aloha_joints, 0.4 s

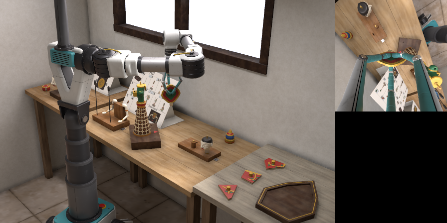R joints 103 76 -95 117 -85 95 116, 392 -318 307, -1 -1 -100, -27 96 -1, 6, tips 0 -8 199, 7 5 200, -10 5 199. Torso joints 400. Base. Camera -1298 -1364 1104, 77 48 -42, 53 -85 0
[1.791, 1.324, -1.658, 2.042, -1.485, 1.661, 2.021, 0.03, 0.000, -0.008, 0.199, 0.007, 0.005, 0.200, -0.010, 0.005, 0.199, 0.400, 0.000, 0.000, 0.000]

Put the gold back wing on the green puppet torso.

[1.948, 1.097, -1.561, 2.103, -1.256, 1.805, 1.613, 0.00, 0.000, -0.004, 0.198, 0.002, 0.006, 0.199, 0.000, -0.002, 0.194, 0.398, 0.000, 0.000, 0.000]
